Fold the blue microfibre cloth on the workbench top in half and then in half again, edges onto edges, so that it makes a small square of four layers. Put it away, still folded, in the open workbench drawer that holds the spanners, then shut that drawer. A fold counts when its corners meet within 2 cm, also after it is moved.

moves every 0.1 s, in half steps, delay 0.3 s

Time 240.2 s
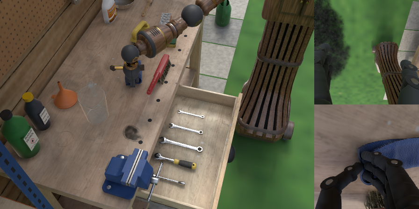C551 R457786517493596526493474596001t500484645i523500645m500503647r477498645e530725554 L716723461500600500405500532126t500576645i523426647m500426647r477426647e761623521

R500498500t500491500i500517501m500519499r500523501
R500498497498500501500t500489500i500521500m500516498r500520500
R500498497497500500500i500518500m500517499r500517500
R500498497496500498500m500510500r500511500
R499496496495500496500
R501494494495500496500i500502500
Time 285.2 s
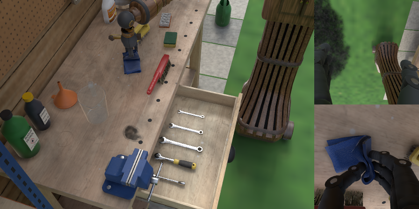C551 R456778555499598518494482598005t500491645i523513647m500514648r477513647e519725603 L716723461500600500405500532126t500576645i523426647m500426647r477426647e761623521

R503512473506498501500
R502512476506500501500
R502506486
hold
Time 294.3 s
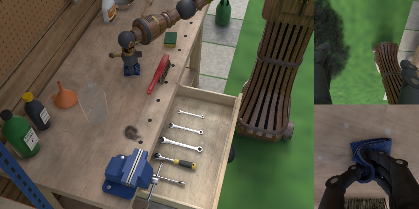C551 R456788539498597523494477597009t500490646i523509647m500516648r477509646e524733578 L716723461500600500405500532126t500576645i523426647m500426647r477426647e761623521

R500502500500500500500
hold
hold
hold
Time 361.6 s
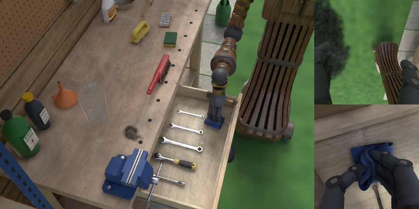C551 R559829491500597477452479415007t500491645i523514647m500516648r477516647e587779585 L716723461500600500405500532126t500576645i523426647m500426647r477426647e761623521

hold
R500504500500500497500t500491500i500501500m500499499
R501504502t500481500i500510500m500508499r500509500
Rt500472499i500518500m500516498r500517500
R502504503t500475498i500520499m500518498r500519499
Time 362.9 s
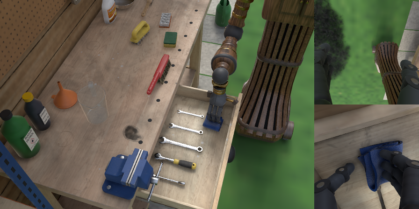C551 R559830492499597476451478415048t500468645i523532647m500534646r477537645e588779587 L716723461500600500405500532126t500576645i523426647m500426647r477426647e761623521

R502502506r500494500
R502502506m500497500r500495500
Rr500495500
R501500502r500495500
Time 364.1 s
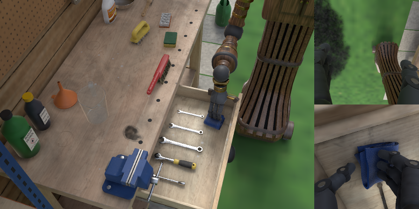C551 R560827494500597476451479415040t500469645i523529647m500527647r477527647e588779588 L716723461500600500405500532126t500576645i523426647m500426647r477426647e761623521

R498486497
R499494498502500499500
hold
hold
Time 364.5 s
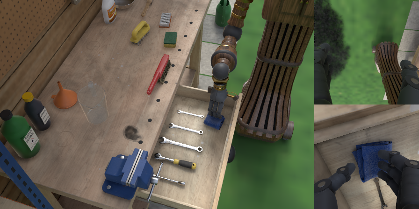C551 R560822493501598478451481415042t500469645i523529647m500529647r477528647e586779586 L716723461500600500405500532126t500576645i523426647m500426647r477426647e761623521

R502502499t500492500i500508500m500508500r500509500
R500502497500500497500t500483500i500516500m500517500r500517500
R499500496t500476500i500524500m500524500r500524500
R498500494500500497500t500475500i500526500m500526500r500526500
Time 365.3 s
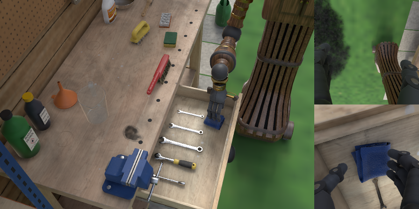C551 R560821492503598479451483414076t500453645i523547647m500547647r477547647e585778584 L716723461500600500405500532126t500576645i523426647m500426647r477426647e761623521

R499500496502500496500t500498500
R499500496
R499500496500500497500
R500502497500500497500
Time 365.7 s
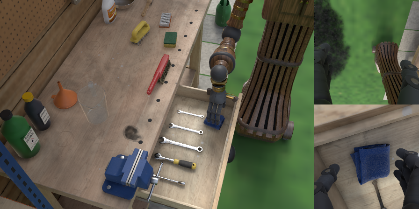C551 R560822491506598480450486415107t500437645i523562647m500562647r477562647e584778582 L716723461500600500405500532126t500576645i523426647m500426647r477426647e761623521

R499500496500502497500
R499500496502502496500
R499500496
R499502496500500497500
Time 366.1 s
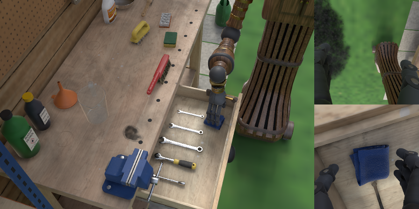C551 R560822490508598481450488415109t500436645i523562647m500562646r477562647e583777581 L716723461500600500405500532126t500576645i523426647m500426647r477426647e761623521

R502502496500500497500
R502500496502500496500
R501500494
R499500496500500497500
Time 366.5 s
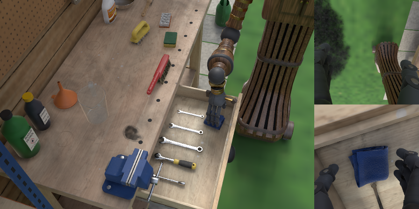C551 R560823489510598482448490415109t500436645i523562647m500562646r477562647e582777579 L716723461500600500405500532126t500576645i523426647m500426647r477426647e761623521

R499500496500500497500
R499500496500500497500
R499500496502500496500
R500502497502502496500
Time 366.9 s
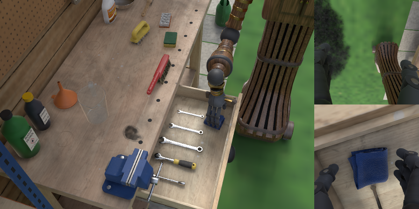C551 R560823488512598483448492415109t500436645i523562647m500562646r477562647e581776577 L716723461500600500405500532126t500576645i523426647m500426647r477426647e761623521

R499502496
R499500496500500497500
hold
hold
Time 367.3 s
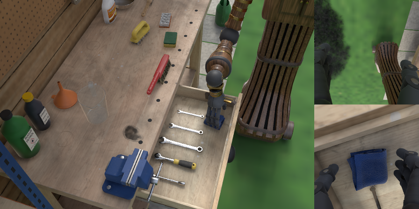C551 R560823487515598484447494415109t500436645i523562647m500562646r477562647e580776576 L716723461500600500405500532126t500576645i523426647m500426647r477426647e761623521

hold
R503508500500500503500
R503518500502500506500
R503524500503500508500
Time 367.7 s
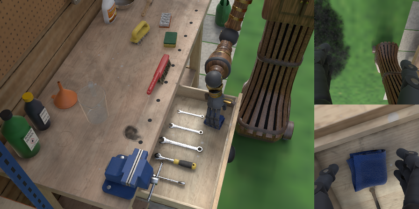C551 R560823486516597485447495415109t500436645i523562647m500562646r477562647e580775575 L716723461500600500405500532126t500576645i523426647m500426647r477426647e761623521

R502522499502500506500
R502522499502502506500
R500518500502502506500
R501510502
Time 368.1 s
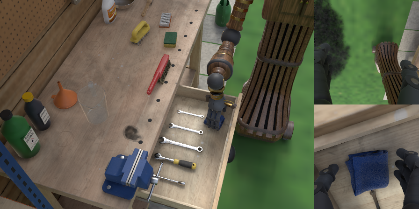C551 R560827486512598486448494415109t500436645i523562647m500562646r477562647e582776575 L716723461500600500405500532126t500576645i523426647m500426647r477426647e761623521

hold
hold
hold
Rt500509500i500493500m500491500r500491500
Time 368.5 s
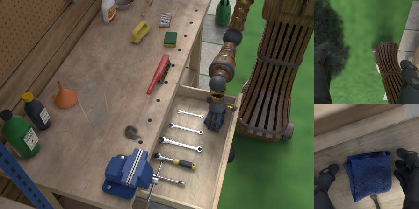C551 R560830486509599487447494415109t500436645i523562647m500562646r477562647e584776574 L716723461500600500405500532126t500576645i523426647m500426647r477426647e761623521

Rt500510500i500492500m500490500
Rt500510500i500492500m500490500r500491500
Rt500509500i500493500r500495500
hold
hold
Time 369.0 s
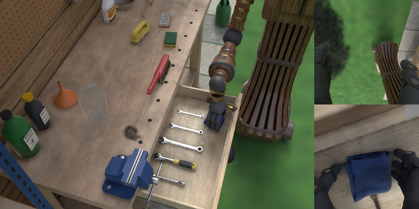C551 R560830486509599487447494415097t500441645i523558647m500556646r477556647e584776574 L716723461500600500405500532126t500576645i523426647m500426647r477426647e761623521

Rt500501500
hold
hold
hold
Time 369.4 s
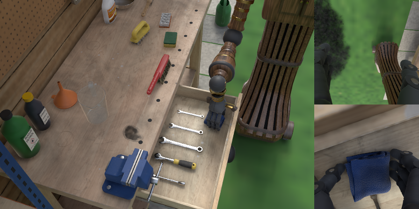C551 R560830486509599487447494415085t500449645i523551647m500551646r477551646e584776574 L716723461500600500405500532126t500576645i523426647m500426647r477426647e761623521

R500498500497500502500
R500498500496500505500
R501498502497500507500
R501496502496500508500
R501496502496502508500
R501496502496502508500
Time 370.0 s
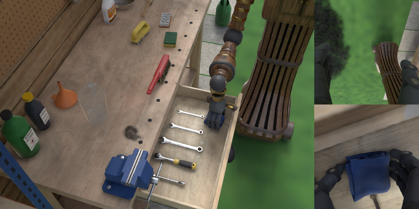C551 R560830486507599485447491415085t500449645i523551647m500551646r477551646e585777575 L716723461500600500405500532126t500576645i523426647m500426647r477426647e761623521

R501496502496500508500
R501498502496500505500
hold
hold
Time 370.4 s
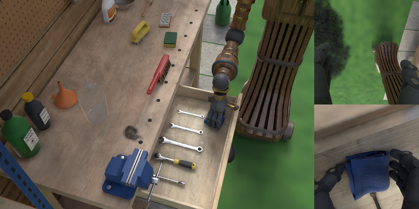C551 R560830486502598483447487416085t500449645i523551647m500551646r477551646e588777577 L716723461500600500405500532126t500576645i523426647m500426647r477426647e761623521

hold
hold
Ri500492500m500491500r500491500
Ri500490500m500490500r500490500
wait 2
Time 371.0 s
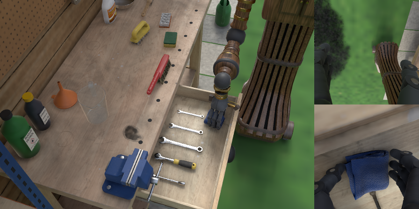C551 R560829486499598481448483416085t500449645i523551647m500551646r477551646e589778578 L716723461500600500405500532126t500576645i523426647m500426647r477426647e761623521

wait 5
Ri500513500m500513500r500512500
hold
Rm500511500
hold
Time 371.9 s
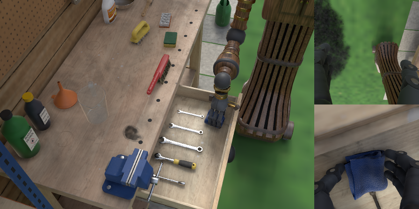C551 R560829486499598481448483416075t500449645i523541647m500542646r477542647e589778578 L716723461500600500405500532126t500576645i523426647m500426647r477426647e761623521

hold
Rr500501500
hold
hold
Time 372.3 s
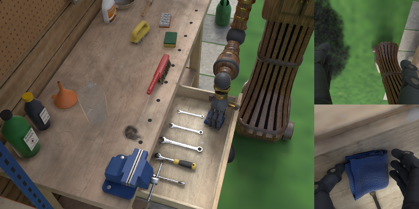C551 R560829486499598481448483416087t500449645i523554647m500554647r477554647e589778578 L716723461500600500405500532126t500576645i523426647m500426647r477426647e761623521

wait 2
R501490502
R502484503
R501480504501500502500
R499480506503500500500
R495480506506500498500
R490482510508500497500
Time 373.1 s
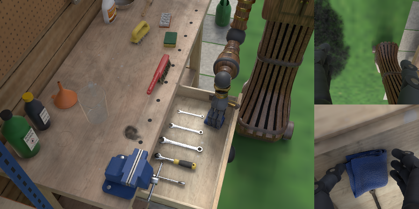C551 R561828486499598481448483416087t500449645i523554647m500554647r477554647e589778578 L716723461500600500405500532126t500576645i523426647m500426647r477426647e761623521

R490484510508498497500
R491488509507498500500
R496492505504500499500
hold
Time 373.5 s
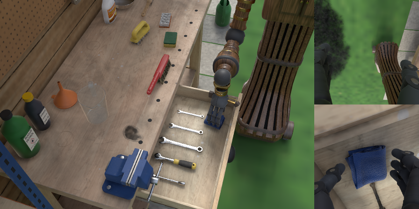C551 R560823488500599484447487416087t500449645i523554647m500554647r477554647e588777577 L716723461500600500405500532126t500576645i523426647m500426647r477426647e761623521

hold
hold
hold
hold
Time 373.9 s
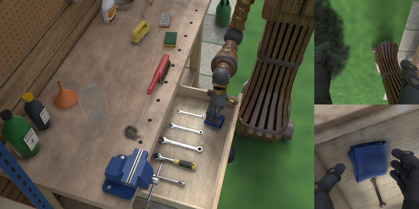C551 R558822489501599488448490415087t500449645i523554647m500554647r477554647e586777576 L716723461500600500405500532126t500576645i523426647m500426647r477426647e761623521

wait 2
R502502496497500500500
R504504495493500500500
R504506495492502499500
R503506493489502498500
R501508494489500498500
R502508496489500498500
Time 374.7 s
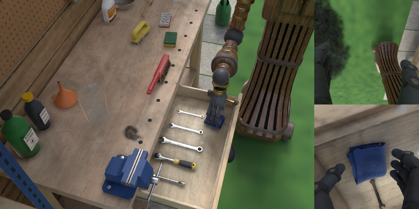C551 R559822488501599485448488416087t500449645i523554647m500554647r477554647e586777577 L716723461500600500405500532126t500576645i523426647m500426647r477426647e761623521

R502510496492502499500
R500512497
R500514497
R500514497
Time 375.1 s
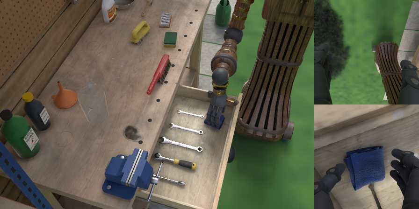C551 R559824487502598479447483417087t500449645i523554647m500554647r477554647e586778580 L716723461500600500405500532126t500576645i523426647m500426647r477426647e761623521

R502514499
R502514499
hold
hold
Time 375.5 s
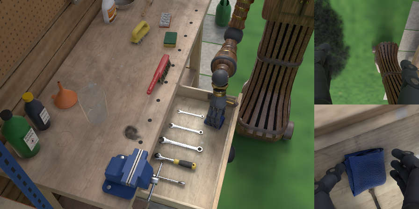C551 R560827486502597476446481418087t500449645i523554647m500554647r477554647e587778581 L716723461500600500405500532126t500576645i523426647m500426647r477426647e761623521

hold
hold
R500502500
hold
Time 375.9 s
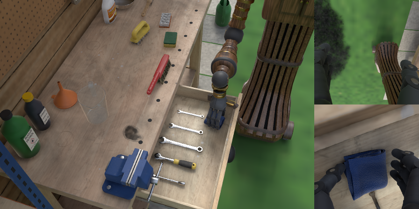C551 R560829486502597476446481418087t500449645i523554647m500554647r477554647e587778580 L716723461500600500405500532126t500576645i523426647m500426647r477426647e761623521

R500502500
R502502499
hold
R503500498
R506500498
R508502497
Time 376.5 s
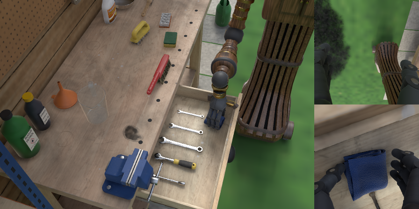C551 R560829486502597476446481418087t500449645i523554647m500554647r477554647e587778580 L716723461500600500405500532126t500576645i523426647m500426647r477426647e761623521

R506500495
R505500496
R503500498
R503500498
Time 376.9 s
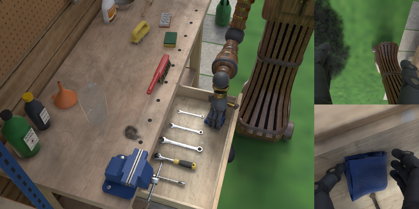C551 R561829485502597476446481418087t500449645i523554647m500554647r477554647e588778580 L716723461500600500405500532126t500576645i523426647m500426647r477426647e761623521

R503500498
hold
hold
hold
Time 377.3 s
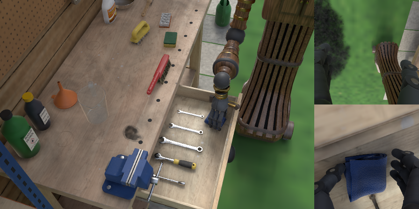C551 R562829485502597476446481418087t500449645i523554647m500554647r477554647e589778579 L716723461500600500405500532126t500576645i523426647m500426647r477426647e761623521

R501500502497500500500
R502500503496500498500
R504500505495500496500
R505500506495500496500
R506500508494500495500
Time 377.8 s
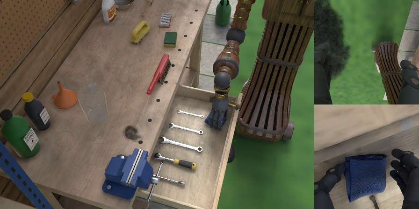C551 R562829484502597476446481418087t500449645i523554647m500554647r477554647e589778579 L716723461500600500405500532126t500576645i523426647m500426647r477426647e761623521

R507500510493500493500t500501499
R508500511491502491500
R508500511491502491500t500502499
R507498510491500491500
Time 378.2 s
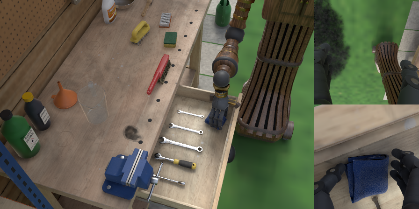C551 R563829486505596472446479419087t500450645i523554647m500554647r477554647e588779583 L716723461500600500405500532126t500576645i523426647m500426647r477426647e761623521

R507498510493500493500t500498500
R506498508493502493500
R506500508495502494500
R504500505496500495500t500499501
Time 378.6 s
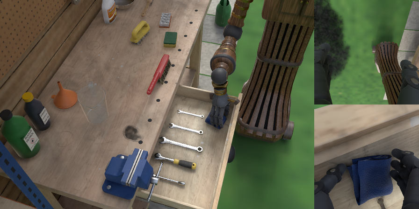C551 R565829488511593466444478420085t500452644i523554647m500554647r477554647e586779588 L716723461500600500405500532126t500576645i523426647m500426647r477426647e761623521

R502500503
R501500502499500498500
Rt500499500
Rt500499500
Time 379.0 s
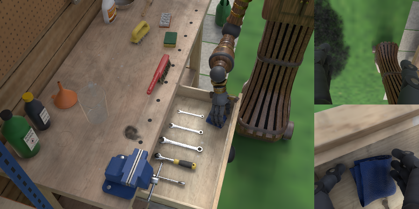C551 R566829489515591462442477421087t500449644i523554647m500554647r477554647e585779592 L716723461500600500405500532126t500576645i523426647m500426647r477426647e761623521

Rt500501500
R500498500i500497500m500496500r500496500
R498488501t500509500i500489500m500488500r500488500
R497476500m500488500r500488500
R496474501i500489500m500488500r500488500
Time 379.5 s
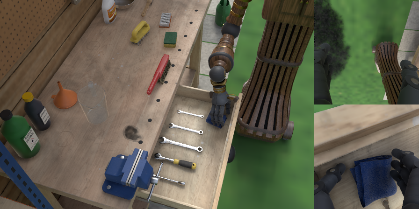C551 R567829489516591462442477422087t500450645i523554647m500554647r477554647e585779592 L716723461500600500405500532126t500576645i523426647m500426647r477426647e761623521

R496480501501500502500i500489500m500488500r500488500
R496486501504500502500t500503500i500489500m500488500r500488500
R497492500506500501500t500504500i500489500m500495500r500495500
R498496501506500501500t500510500i500495500m500495500r500495500
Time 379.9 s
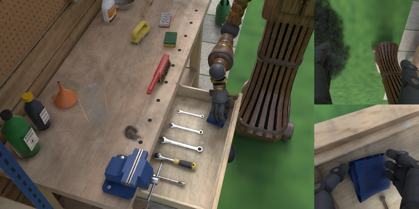C551 R566825489516591462442477422068t500457645i523544647m500543647r477543647e584779593 L716723461500600500405500532126t500576645i523426647m500426647r477426647e761623521

R497496502507500503500t500503500m500498500r500498500
R497496502507500503500t500513498i500494499m500491499r500492499
R497498502506500501500t500505500i500498500m500498500r500498500
R498498504506500501500t500512498i500493499m500494499r500494499
